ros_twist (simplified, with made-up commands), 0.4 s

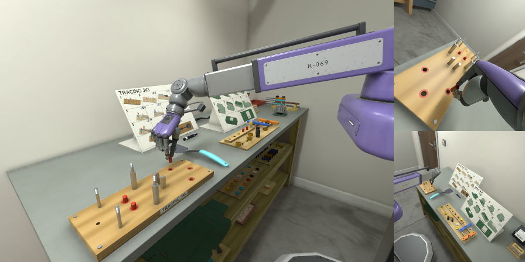R 631 189 77, 0 -1 -100, 6 100 -1, 0, tips 16 40 121, 16 62 122, 7 33 77, -8 29 69, -17 31 61. Base. Camera 282 664 358, 43 -84 -32, -89 -46 -1

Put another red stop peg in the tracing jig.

twist: {linear: {x: 0.001, y: 0.006, z: -0.033}, angular: {x: 0.01, y: -0.01, z: 0.04}}
gripper: {position: 0.000}
thumb: {thumb_x: 0.000, thumb_y: 0.000, thumb_z: 0.000}
index: {index_x: 0.000, index_y: 0.000, index_z: 0.000}
middle: {middle_x: 0.000, middle_y: 0.000, middle_z: 0.000}
ring: {ring_x: 0.000, ring_y: 0.000, ring_z: 0.000}
little: {little_x: 0.000, little_y: 0.000, little_z: 0.000}
cmd_vel: {linear: {x: 0.000, y: 0.000}, angular: {z: 0.000}}
